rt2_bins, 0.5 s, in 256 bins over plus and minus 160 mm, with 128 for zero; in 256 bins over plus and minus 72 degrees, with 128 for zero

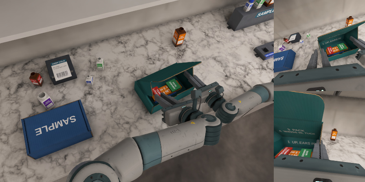R 681 -221 111, 98 -12 -18, -13 -99 -4, 2. L 620 13 198, 81 -10 -58, -21 -97 -13, 16. Base. Camera 384 333 872, 39 -33 -86, -57 -82 5

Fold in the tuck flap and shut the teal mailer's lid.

0 128 127 128 128 128 128 255 122 85 177 161 134 92 224 128 128 128
